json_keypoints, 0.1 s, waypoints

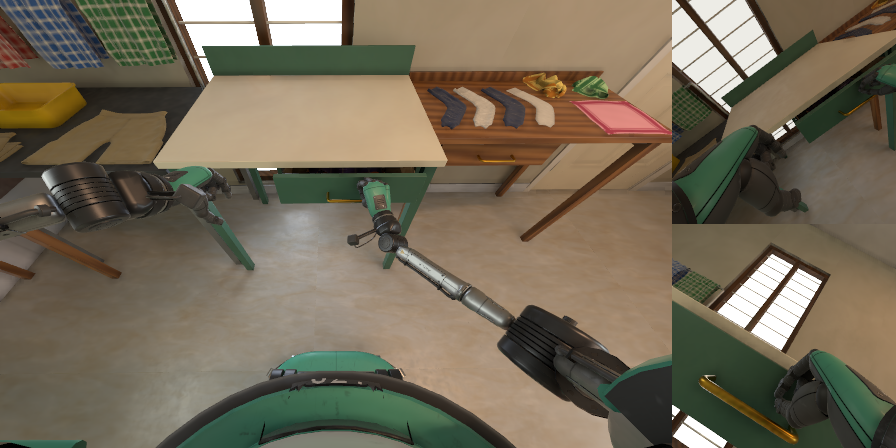R 631 -77 783, 83 25 -50, 50 8 86, 0, tips 13 37 123, 20 46 122, 6 44 68, -10 41 61, -21 40 55. L 431 241 929, 15 -11 -98, -98 7 -16, 32, tips 15 -15 125, 15 -79 126, 7 -44 74, -10 -40 66, -22 -39 59. Base. Head 0 48. Camera 125 1 1295, 58 0 -82, 0 -100 0
{"right": {"points": [531.6, -106.6, 843.0, 626.2, -77.6, 774.4, 636.1, -75.9, 791.7], "thumb": [12.6, 36.9, 123.0], "index": [19.6, 46.4, 121.7], "middle": [6.4, 43.6, 68.2], "ring": [-9.6, 40.9, 60.6], "little": [-21.4, 40.0, 54.9]}, "left": {"points": [412.5, 254.9, 1046.6, 405.7, 243.2, 924.6, 456.5, 239.8, 933.0], "thumb": [14.6, -14.6, 124.6], "index": [15.3, -78.7, 125.7], "middle": [6.5, -43.7, 74.3], "ring": [-9.6, -40.0, 65.7], "little": [-21.5, -38.9, 59.4]}, "base": [0.0, 0.0, 0.000], "head": [0.001, 0.839]}

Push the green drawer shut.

{"right": {"points": [536.8, -110.2, 843.5, 631.3, -81.6, 774.5, 641.3, -79.9, 791.8], "thumb": [13.9, 40.0, 122.4], "index": [19.3, 53.3, 124.8], "middle": [6.4, 43.7, 68.0], "ring": [-9.7, 41.0, 60.4], "little": [-20.7, 40.3, 55.6]}, "left": {"points": [414.3, 253.8, 1046.7, 406.0, 242.1, 924.8, 457.0, 238.5, 932.7], "thumb": [14.9, -16.0, 124.6], "index": [15.3, -78.9, 125.7], "middle": [6.5, -43.6, 73.7], "ring": [-9.6, -40.0, 65.8], "little": [-21.2, -38.8, 58.5]}, "base": [0.2, 0.6, 0.000]}
